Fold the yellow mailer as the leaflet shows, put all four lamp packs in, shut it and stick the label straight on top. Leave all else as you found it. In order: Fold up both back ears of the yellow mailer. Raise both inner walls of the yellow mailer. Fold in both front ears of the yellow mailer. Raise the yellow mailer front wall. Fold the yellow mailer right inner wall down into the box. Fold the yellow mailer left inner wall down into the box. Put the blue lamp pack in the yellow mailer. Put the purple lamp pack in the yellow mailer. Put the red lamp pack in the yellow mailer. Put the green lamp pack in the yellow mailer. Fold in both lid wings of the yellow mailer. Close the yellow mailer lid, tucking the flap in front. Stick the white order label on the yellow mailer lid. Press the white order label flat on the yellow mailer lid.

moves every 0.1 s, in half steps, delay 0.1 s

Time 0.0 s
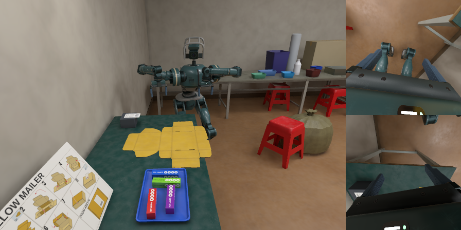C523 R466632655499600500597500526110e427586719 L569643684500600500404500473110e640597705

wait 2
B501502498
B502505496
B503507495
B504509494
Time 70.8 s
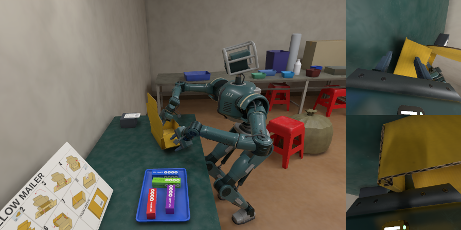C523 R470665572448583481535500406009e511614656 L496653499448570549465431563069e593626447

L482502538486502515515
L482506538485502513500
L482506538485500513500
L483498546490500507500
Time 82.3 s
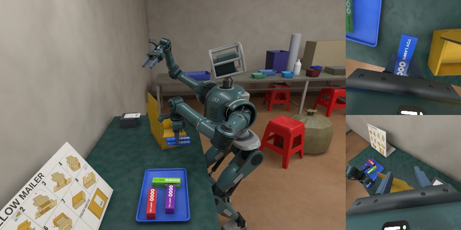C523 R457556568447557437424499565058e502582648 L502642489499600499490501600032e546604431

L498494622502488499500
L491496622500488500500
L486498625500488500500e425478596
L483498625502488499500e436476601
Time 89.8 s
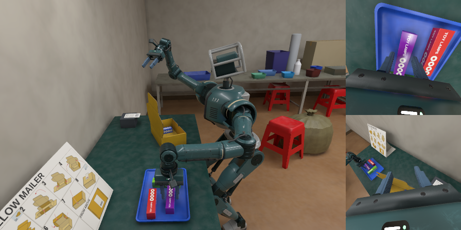C523 R457556568447557437424499565058e502582648 L493664408500600500400500503047e566612422

L500508500
hold
hold
L500498500500500500497
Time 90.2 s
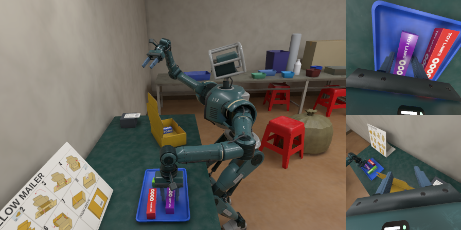C523 R457556568447557437424499565058e502582648 L493666408500600500400500503047e566612421

L500500500
L500502500500500500497
hold
L500500500500500500497
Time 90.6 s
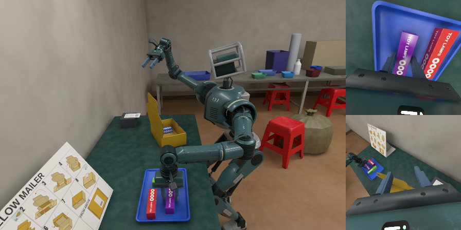C523 R457556568447557437424499565058e502582648 L493666408500600500400500503041e566612421

hold
L500500500500500500497
hold
L500500500500500500497
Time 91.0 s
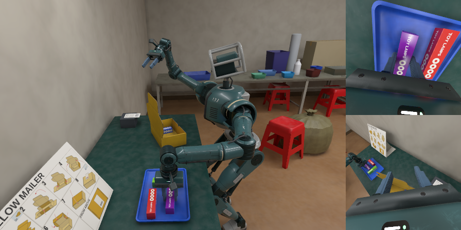C523 R457556568447557437424499565058e502582648 L493666408500600500400500503035e566612421

hold
L500500500500500500497
hold
hold
L500500500500500500497
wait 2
L501454509500502500500
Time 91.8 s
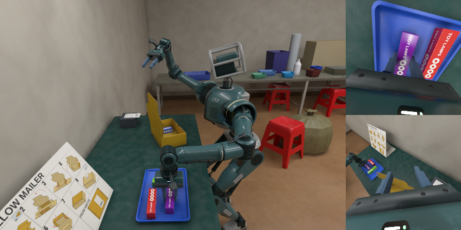C523 R457556568447557437424499565058e502582648 L493666408500600500400500503032e566612421

L502412521500504500500
L505408543501508502500
L508434565500514500500
L510460587500518500500
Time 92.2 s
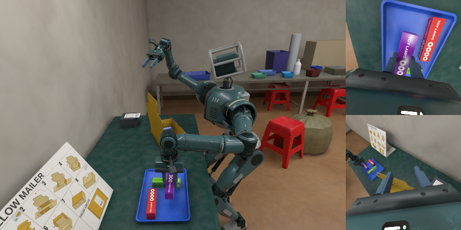C523 R457556568447557437424499565058e502582648 L494649417499600500400499510032e567608421

L511474606500522500500
L513482616500524500500e498490501
L513484619502524499500e486488505
L511484620502524499500e472488509
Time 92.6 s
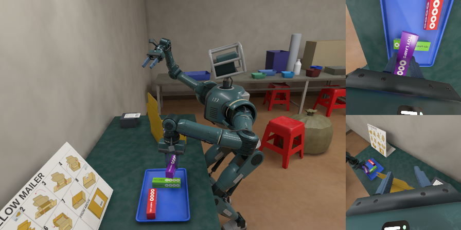C523 R457556568447557437424499565058e502582648 L496644438499600499403499525032e567607421

L511482620502524499500e463488513
L511480620502524499500e458482516
L513480619500524500500
L516482620500524500500
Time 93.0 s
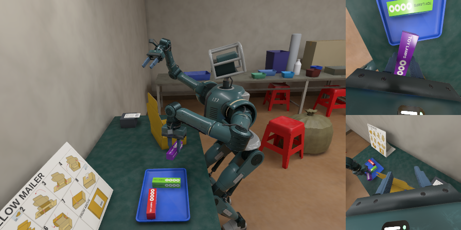C523 R457556568447557437424499565058e502582648 L499640468499600499410500544032e557603425

L516482620502524499500
L513482619502524499500
L511486616502524499500
L505492618502524499500e428476558
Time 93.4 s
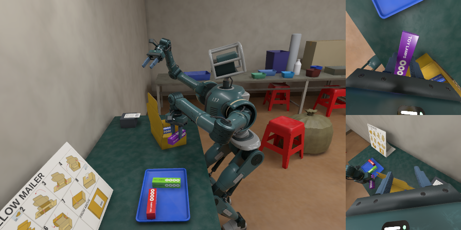C523 R457556568447557437424499565058e502582648 L501636491500600499419500558032e546600431

L496500619502526499500
L487506617500526500500
L483510618501526502500
L481512619503528501500
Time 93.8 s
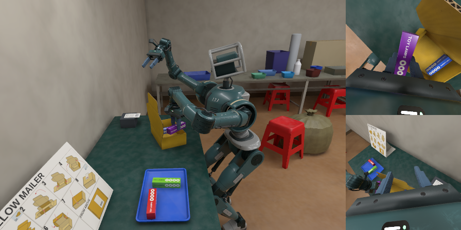C523 R457556568447557437424499565058e502582648 L499637520500600499433500575032e526595452

L479512616502528499500
L467512604500528500500e454496596
L454510589501528502500
L447508565501526502500
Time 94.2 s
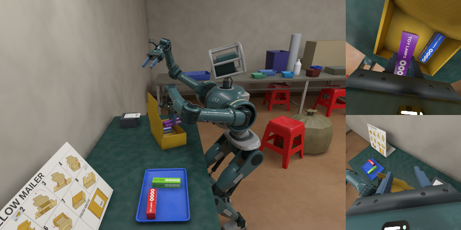C523 R457556568447557437424499565058e502582648 L494639541500600499449501586032e517595468

L445508544501524502500
L455506523501518502500
L468502507500512500500
L480500499
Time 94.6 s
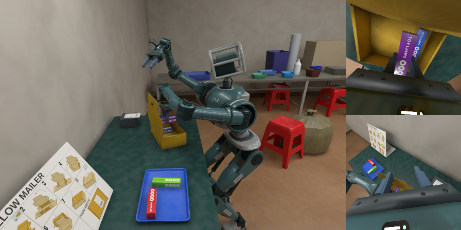C523 R457556568447557437424499565058e502582648 L483641550500600499464501593032e512596482

L490500500501502502500
L496500501
hold
hold
hold
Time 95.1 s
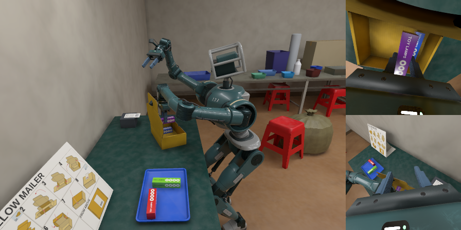C523 R457556568447557437424499565058e502582648 L482641550499600500465500594032e512597482

L499532498
L499564498
L499574498
L500566500
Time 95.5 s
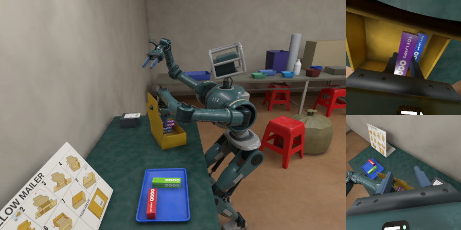C523 R457556568447557437424500565058e502582648 L481652549499600500464500593032e511602481

L503560501
L500552500
L500538500
L500526500500502500500
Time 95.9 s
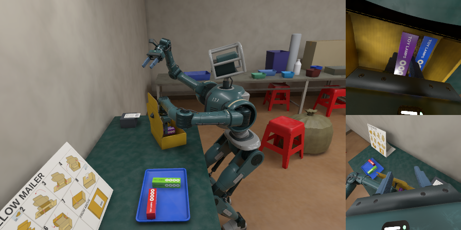C523 R457556568447557437424499565058e502582648 L481663549499600500464500593032e511608481

L500516500
L500508500500500500508
L500504500
hold
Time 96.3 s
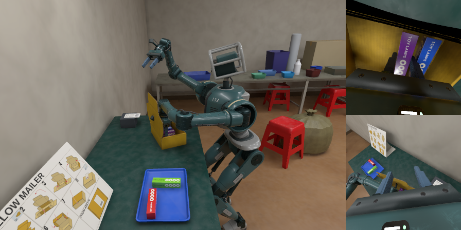C523 R457556568447557437424499565058e502582648 L482666549500600500465500594040e511609481

L500502500
hold
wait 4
L501448497
L503398493500498500507
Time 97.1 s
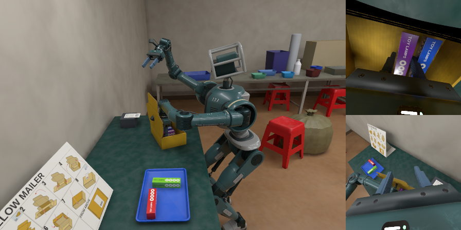C523 R457556568447557437424499565058e502582648 L482666549500600500465500594040e511609481

L510392479500496500500
L518414459500492500500
L529438432500486500500
L537456412499480498500
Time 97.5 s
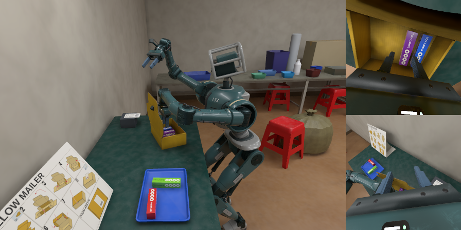C523 R457556568447557437424500565058e502582648 L485643543499600500461500592047e515598472

L542472397499476498500
L545482388500476500500
L543488382502476499500e568498396
L539490379501476497500e577500402
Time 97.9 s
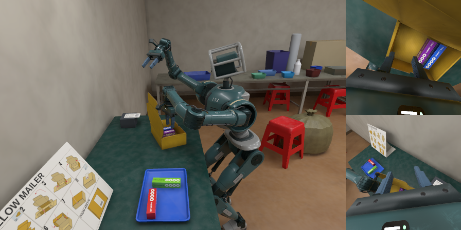C523 R457556568447557437424500565058e502582648 L493638523499600500447499585047e523597456

L533492377499476498500
L524496378499476498500
L511502377499474498500
L498508379499474498500
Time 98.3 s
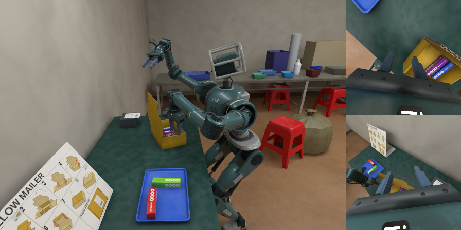C523 R457556568447557437424500565058e502582648 L500636497499600500433499574047e540598436

L482512380499474498500
L467514380500472500500e549514472
L461516382498470501500e540506480
L459516383498470501500
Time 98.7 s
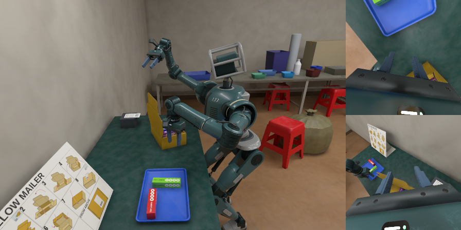C523 R457556568447557437424499565058e502582648 L496639467500600501417500556047e556603426

L459518383498472501500
L459520383498470501500
L458522384498468501500
L458522384498468501500
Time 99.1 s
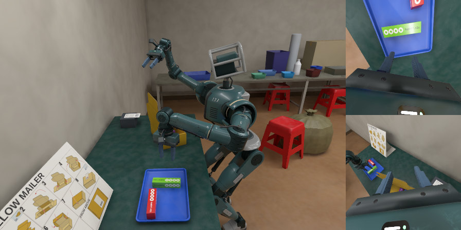C523 R457556568447557437424499565058e502582648 L488642444500600500408500539047e558605425

L458522384498466501500
L456522385498466501500
L458518398498470501500
L463516414498472501500
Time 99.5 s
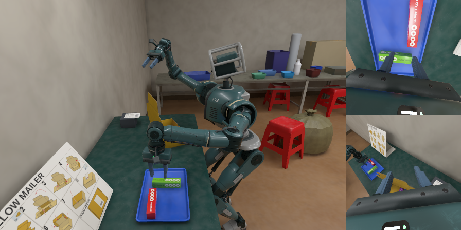C523 R457556568447557437424499565058e502582648 L479647416500600501401500511047e550606428

L474512440498480501500
L483506463497490499500
L489502483497496499500
L493500493498498501500
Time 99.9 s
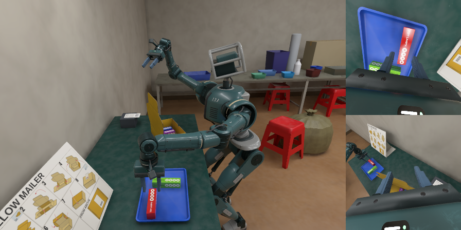C523 R457556568447557437424499565058e502582648 L475649404500600500400500499047e543606433

hold
hold
hold
L500526500500498500500
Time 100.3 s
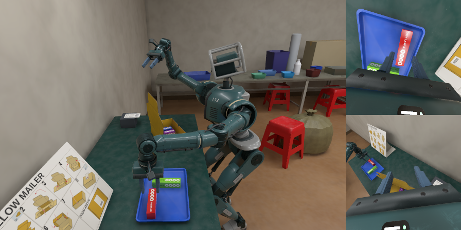C523 R457556568447557437424499565058e502582648 L474649403500600500400500498047e542605434

L499550498
L499556498500498500500
L500548500
L500540500
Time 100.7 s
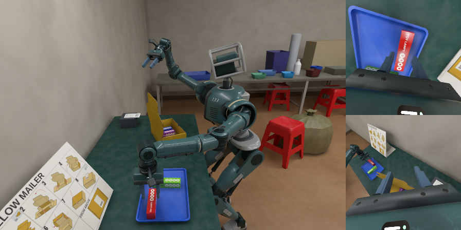C523 R457556568447557437424499565058e502582648 L474659403500600500400500497047e543610433

L500530500
L500520500
L500512500
L500506500
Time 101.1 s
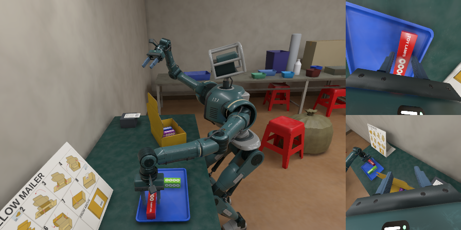C523 R457556568447557437424499565058e502582648 L474665403500600500400500497047e543613432

hold
L500500500500500500497
L500502500
hold
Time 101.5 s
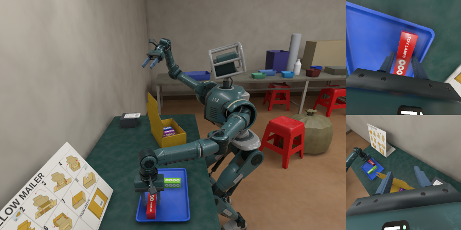C523 R457556568447557437424499565058e502582648 L474665403500600500400500497047e543613432

L500502500500500500497
L500500500
L500500500500500500497
hold
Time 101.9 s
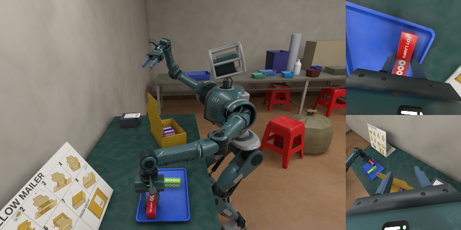C523 R457556568447557437424499565058e502582648 L474666403500600500400500497041e543613432

L500500500500500500497
hold
L500500500500500500497
hold
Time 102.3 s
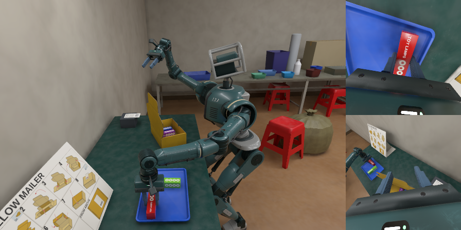C523 R457556568447557437424499565058e502582648 L474666403500600500400500497035e543613432

L500500500500500500497
hold
hold
L500500500500500500497
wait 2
L503454508
L507410517500504500500
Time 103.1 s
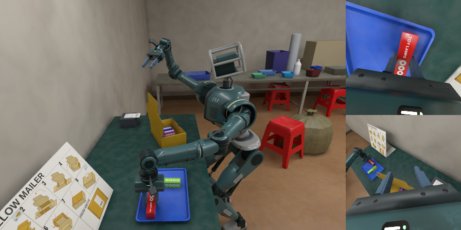C523 R457556567447557437424499565058e502582648 L474662404500600500400500497032e543611432

L512408540500510500500
L518434563500514500500
L527458583500520500500e544482475
L533472603502524499500
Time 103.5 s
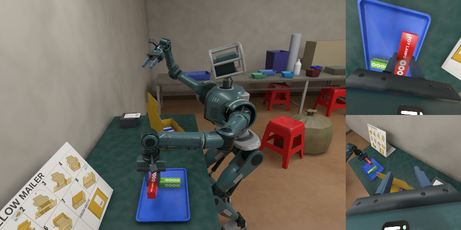C523 R457556568447557437424500565058e502582648 L477647414499600499400499505032e548606429

L537480612502526499500
L536482614502528499500
L537484615502528499500
L537484615502526499500
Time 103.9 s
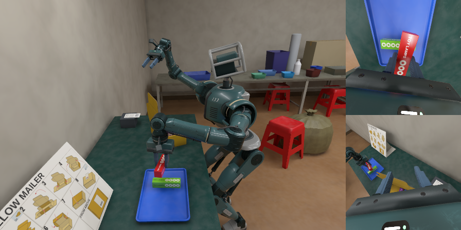C523 R457556568447557437424500565058e502582648 L486642441499600499404500527032e557605425

L538484617502526499500
L536484618502526499500
L533482617502526499500e479482512
L535482619502528499500
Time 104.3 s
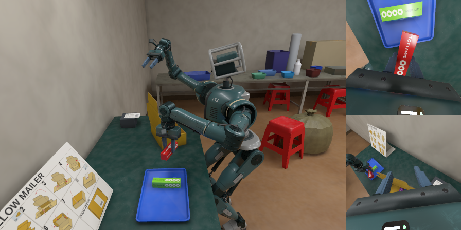C523 R457556568447557437424499565058e502582648 L492639463499600499410500543032e555604426

L532480619502528499500
L530480620502528499500
L525484619502528499500
L520490619502528499500
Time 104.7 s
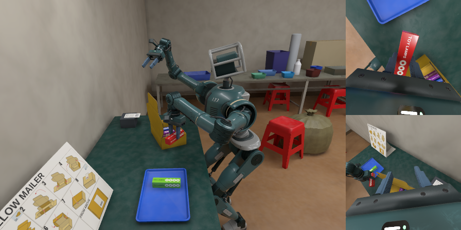C523 R457556568447557437424499565058e502582648 L499635488499600499421500561032e546599431

L510500619502530499500e430480564
L504506620502530499500e428484573
L496514616500530500500e431488580
L488520614500532500500
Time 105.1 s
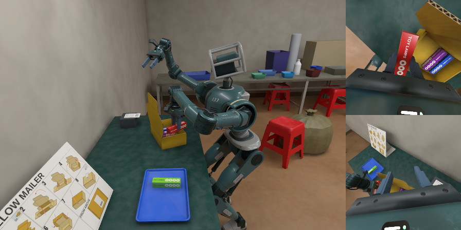C523 R457556568447557437424499565058e502582648 L501635514500600499436500577032e531596445

L476520603503532501500
L463518585503528501500
L452516561500526500500
L449512539500522500500
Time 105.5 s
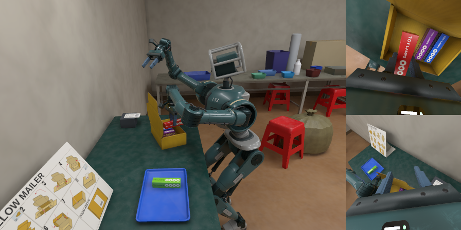C523 R457556568447557437424499565058e502582648 L493640536500600499458501591032e517596467

L456508517501514502500
L468504502501508502500
L482500498
L492500498
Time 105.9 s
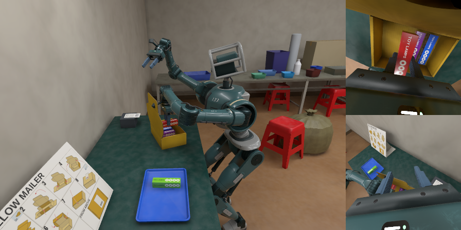C523 R457556568447557437424499565058e502582648 L486641538500600500465500594032e515597471

hold
hold
hold
L499532498
L499564498500502500500
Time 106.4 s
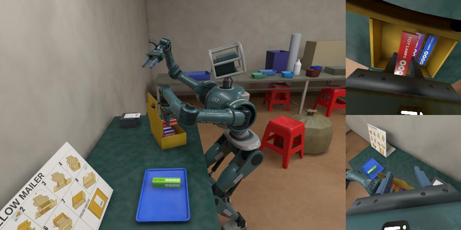C523 R457556568447557437424499565058e502582648 L486641538499600500465500594032e515598471

L499574498
L500568500
L500560500
L500550500
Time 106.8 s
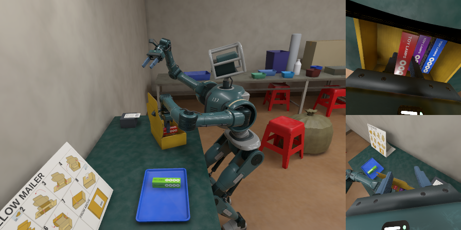C523 R457556568447557437424499565058e502582648 L486656538499600500466500594032e514605470

L500538500
L500526500
L500516500
L502510499500500500508
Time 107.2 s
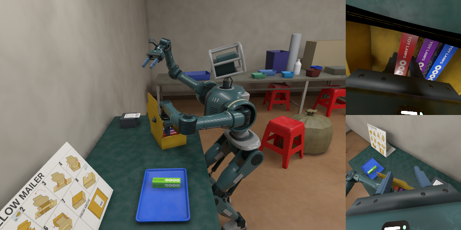C523 R457556568447557437424499565058e502582648 L485664538499600500465500594032e514610469

hold
L500502500
hold
hold
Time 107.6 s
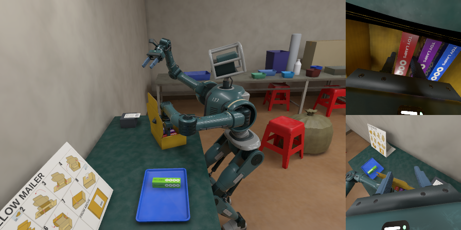C523 R457556568447557437424499565058e502582648 L486666538499600500465500594040e514610469

hold
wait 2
L500448500
L502400496500496500507
L514396481500486500500
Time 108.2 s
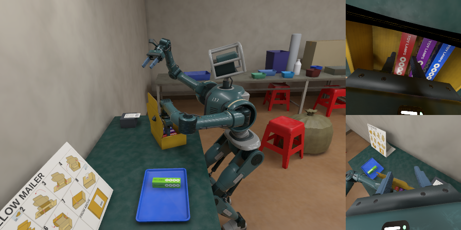C523 R457556568447557437424500565058e502582648 L486658538499600500465500594041e514608469

L523416463500474500500
L533438439502458499500e535462440
L544460419502444499500
L550478403499432498500
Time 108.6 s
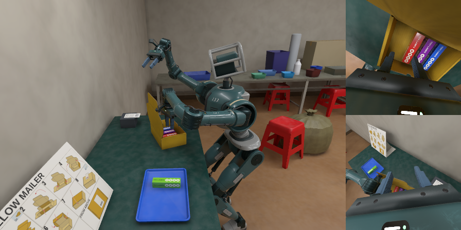C523 R457556568447557437424500565058e502582648 L492642528499600500443499582047e519598462

L552486395499424498500
L547492394499422498500
L538498392500422500500
L523506391500422500500
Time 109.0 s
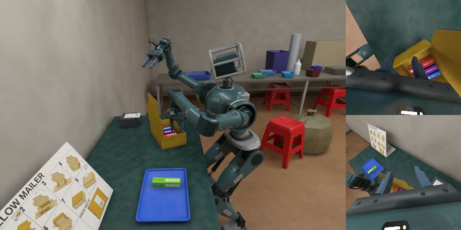C523 R457556568447557437424500565058e502582648 L502639505499600500408499539047e533597442

L505512390501424497500e582512440
L488518390501424497500e572514454
L474522387500426500500e561516466
L469524390497426499500
